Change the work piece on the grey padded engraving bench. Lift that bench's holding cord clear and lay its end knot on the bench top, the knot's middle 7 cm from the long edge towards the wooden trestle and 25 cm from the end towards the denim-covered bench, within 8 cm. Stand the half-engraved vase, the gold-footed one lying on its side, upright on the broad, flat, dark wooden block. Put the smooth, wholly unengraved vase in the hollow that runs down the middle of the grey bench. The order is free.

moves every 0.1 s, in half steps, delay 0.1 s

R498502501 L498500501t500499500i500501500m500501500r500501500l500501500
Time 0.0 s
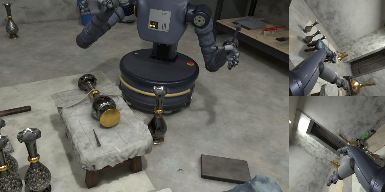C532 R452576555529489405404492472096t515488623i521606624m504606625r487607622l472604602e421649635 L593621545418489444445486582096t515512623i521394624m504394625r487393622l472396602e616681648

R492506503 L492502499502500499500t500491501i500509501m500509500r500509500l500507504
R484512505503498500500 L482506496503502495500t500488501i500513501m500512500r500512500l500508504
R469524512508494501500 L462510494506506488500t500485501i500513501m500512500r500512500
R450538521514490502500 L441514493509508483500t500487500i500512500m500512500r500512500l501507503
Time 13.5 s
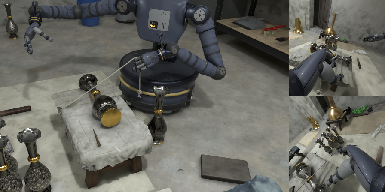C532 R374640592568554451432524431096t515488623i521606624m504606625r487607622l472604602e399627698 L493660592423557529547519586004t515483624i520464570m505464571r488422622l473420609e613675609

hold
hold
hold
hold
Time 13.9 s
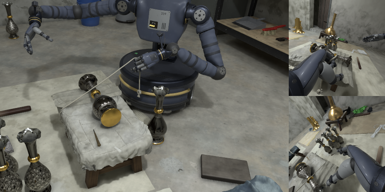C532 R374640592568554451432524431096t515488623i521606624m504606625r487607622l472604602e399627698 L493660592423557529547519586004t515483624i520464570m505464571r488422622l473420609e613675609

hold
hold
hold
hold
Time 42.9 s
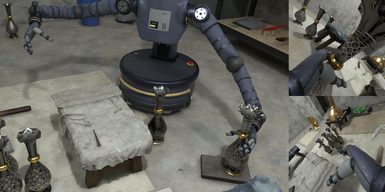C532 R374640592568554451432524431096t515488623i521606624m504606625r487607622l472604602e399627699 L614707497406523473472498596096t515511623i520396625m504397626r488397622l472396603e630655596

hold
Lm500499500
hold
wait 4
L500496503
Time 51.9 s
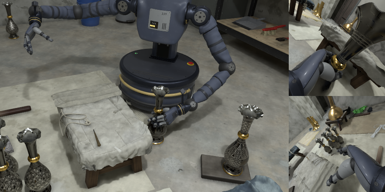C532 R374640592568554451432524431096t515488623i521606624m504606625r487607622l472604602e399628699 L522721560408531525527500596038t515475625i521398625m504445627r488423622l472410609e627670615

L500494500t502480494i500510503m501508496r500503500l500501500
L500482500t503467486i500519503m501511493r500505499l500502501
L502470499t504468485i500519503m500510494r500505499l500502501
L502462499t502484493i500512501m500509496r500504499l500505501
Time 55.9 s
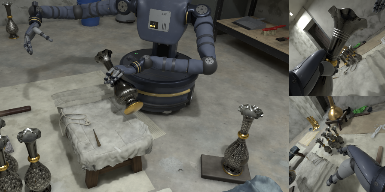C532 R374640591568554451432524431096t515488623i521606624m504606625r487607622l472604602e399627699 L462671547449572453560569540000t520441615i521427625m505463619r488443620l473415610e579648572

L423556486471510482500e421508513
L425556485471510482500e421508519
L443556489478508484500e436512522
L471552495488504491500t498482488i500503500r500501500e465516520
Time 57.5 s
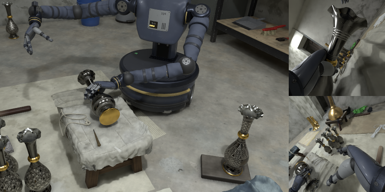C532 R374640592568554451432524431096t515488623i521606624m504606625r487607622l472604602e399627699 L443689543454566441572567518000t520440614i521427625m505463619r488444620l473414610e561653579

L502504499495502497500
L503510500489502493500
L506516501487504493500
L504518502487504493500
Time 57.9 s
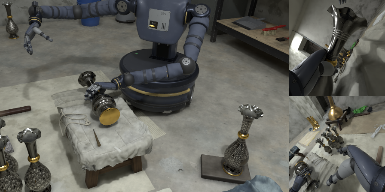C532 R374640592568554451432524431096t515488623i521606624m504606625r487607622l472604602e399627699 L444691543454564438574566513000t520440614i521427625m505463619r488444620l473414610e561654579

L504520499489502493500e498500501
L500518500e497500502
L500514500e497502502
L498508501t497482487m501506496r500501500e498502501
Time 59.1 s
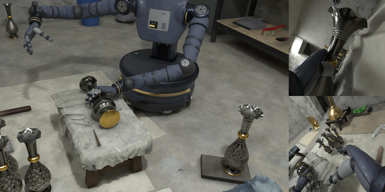C532 R374640592568554451432524431096t515488623i521606624m504606625r487607622l472604602e399627698 L444695543455562436575565510000t520443616i521426625m505462618r488445620l473413610e561656581

Lt499501499i500496500m500496500r500496500l500497499
Lt498501499i500496500m500496500r500495500l500496499
Lt495523505i500488500m499478504r500493501l500490496
Lt494543508i500482500m498459506r500480502l500489495
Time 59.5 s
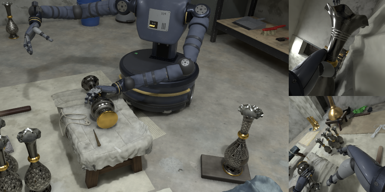C532 R374640592568554451432524431096t515488623i521606624m504606625r487607622l472604602e399627699 L444695543455562436575565510000t519450617i521419625m505454620r488439620l473407608e561656581

Lt494555504i500482500m497459504r499475502l500492496
Lt496544499i500489500m499480502l499493497
Lt500520499i500497500m500491501r499490500l499493497
Lt503511500i500503500m501497501l499494497
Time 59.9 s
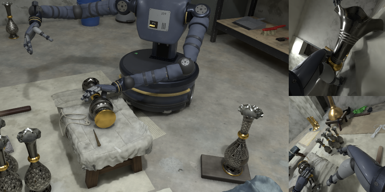C532 R374640592568554451432524431096t515488623i521606624m504606625r487607622l472604602e399627699 L444694543455561435575565509070t510494623i521402626m503416625r487414622l472399604e560655580

Lt505508500i500506500
Lt507509500i500506500
Lt507510500i500506500l500502501
Lt508511500i500506500l500503502
Lt508510500l500504502
Lt509509499l500504502
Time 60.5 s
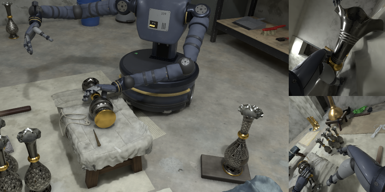C532 R374640592568554451432524431096t515488623i521606624m504606625r487607622l472604602e399627699 L444694543455562435576565509064t512493624i521413626m504414625r487413622l472400605e561655580

Lt509508499l500505502
Lt510508499l500504502
Lt510506500l500504502
Lt511505500l500503502
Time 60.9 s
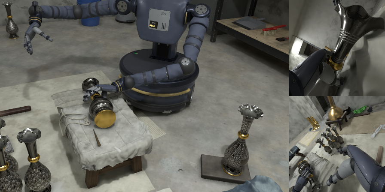C532 R374640592568554451432524431096t515488623i521606624m504606625r487607622l472604602e399627698 L444694543455562435576564509064t513492623i521413626m504414625r487413622l472404607e561655580

L501514502l501507502
L502512503
Lt511506500l500501500
L502510503t510506500l499498499
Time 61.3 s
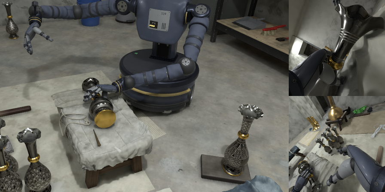C532 R374640592568554451432524431096t515488623i521606624m504606625r487607622l472604602e399627699 L445694543455562435576564509063t515492623i521413626m504414625r487413622l473414610e561655580

L504510505l499497499
L504508505t508505500
L504508505
L504508502t505505500
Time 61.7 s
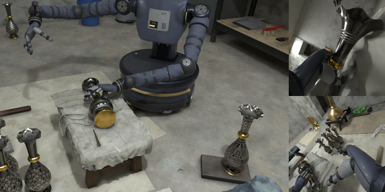C532 R374640592568554451432524431096t515488623i521606624m504606625r487607622l472604602e399627699 L445693543455562435576565509063t520492623i521413626m504414625r487413622l473414610e562655579

L504506502
L504506502t502505500
L504506502t501504500
Lt500503500
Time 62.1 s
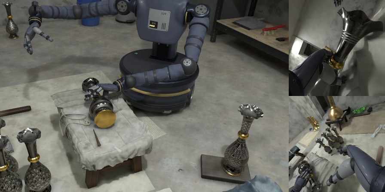C532 R374640592568554451432524431096t515488623i521606624m504606625r487607622l472604602e399627699 L446693544455562436576565509064t521493623i521413626m504414625r487413622l473414610e563655579

Lt499502500
Lt498502500
Lt497502500
Lt496506500i500496500m500495500r500496500l499493498
L501502502t496514500i500488500m500487500r500487500l499487495
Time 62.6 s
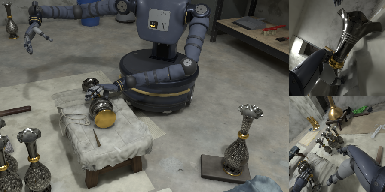C532 R374640592568554451432524431096t515488623i521606624m504606625r487607622l472604602e399627698 L446693544455562436576565510065t517493623i521412626m504413625r487412622l473413610e563655579

L505498503t497521498i500482498m500481500r500484500l499484493
L511494507t499522497
L514490512t501519497i500494499r500492499
L519486518t503514497i500498500l499495497e525488486
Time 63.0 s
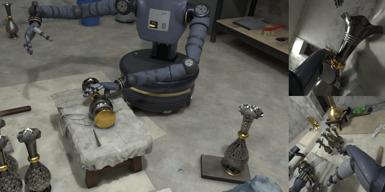C532 R374640592568554451432524431096t515488623i521606624m504606625r487607622l472604602e399627698 L448690545455562436576565509096t512508623i521395624m504394625r487395622l472399604e566654578

L524482522t505509497
L526476523t505504499
L527472522t501498501
L528470523t500496502
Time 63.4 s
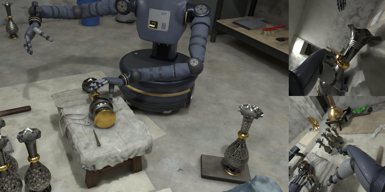C532 R374640592568554451432524431096t515488623i521606624m504606625r487607622l472604602e399627698 L455684551455562436576565510096t517515622i521394624m504394625r487393621l472399604e573652575

L530468525t498496502
L534462524e535478483
L540456525
L545448526
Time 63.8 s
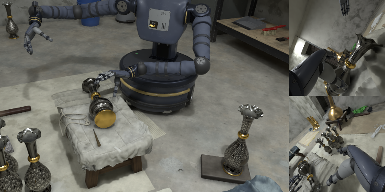C532 R374640592568554451432524431096t515488623i521606624m504606625r487607622l472604602e399627699 L462676556455562436576565509096t515512623i521394624m504394625r487393621l472399604e581648572

L548442526
L550440525e543466484
L548442523e540462484
L542450521
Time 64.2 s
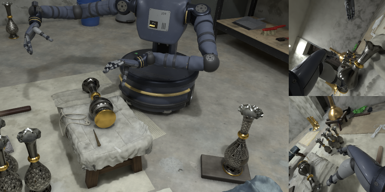C532 R374640592568554451432524431096t515488623i521606624m504606625r487607622l472604602e399627698 L475661562455562436576565509096t515512623i521394624m504394625r487393621l472399604e590641568

L534460517
L523474510
L512486506
L506494501
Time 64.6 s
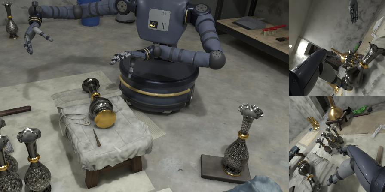C532 R374640592568554451432524431096t515488623i521606624m504606625r487607622l472604602e399627699 L479656565455562436576565510096t515512623i521394624m504394625r487393621l472399604e595638568

hold
hold
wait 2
L497502500
L496502501
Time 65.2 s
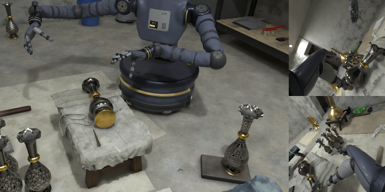C532 R374640592568554451432524431096t515488623i521606624m504606625r487607622l472604602e399627699 L479655565455562436576565510096t515512623i521394624m504394625r487393621l472399604e595638567

hold
hold
hold
hold
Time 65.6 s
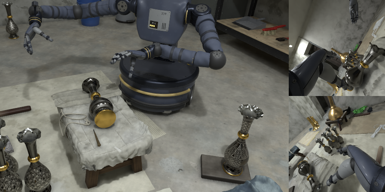C532 R374640592568554451432524431096t515488623i521606624m504606625r487607622l472604602e399627699 L479655565455562436576565510096t515512623i521394624m504394625r487393621l472399604e594638567

hold
hold
hold
hold
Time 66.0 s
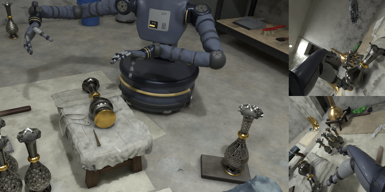C532 R374640592568554451432524431096t515488623i521606624m504606625r487607622l472604602e399627699 L479655565455562436576565510096t515512623i521394624m504394625r487393621l472399604e595638567

hold
hold
hold
hold
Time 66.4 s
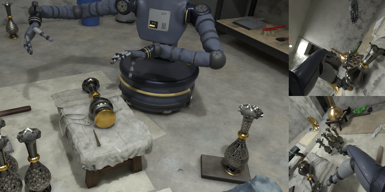C532 R374640592568554451432524431096t515488623i521606624m504606625r487607622l472604602e399627699 L479655565455562436576565510096t515512623i521394624m504394625r487393621l472399604e595638567

done
